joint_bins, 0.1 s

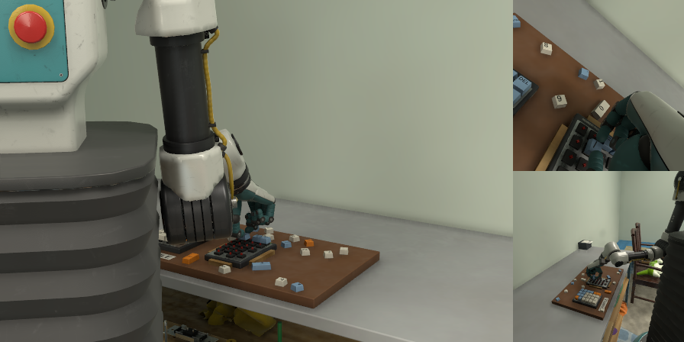R joints 0 5 94 -21 -66 46, 431 -325 48, 0 0 -100, 76 -65 0, 4, tips 18 32 106, 18 58 108, 7 44 72, -10 41 64, -22 39 58. Torso joints 447. Base. Camera -856 -181 485, 97 -12 -22, -13 -99 -1

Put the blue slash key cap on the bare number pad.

128 128 128 128 129 128 9 128 128 128 128 128 128 128 128 128 128 128 128 128 128 128 128 128 128 128
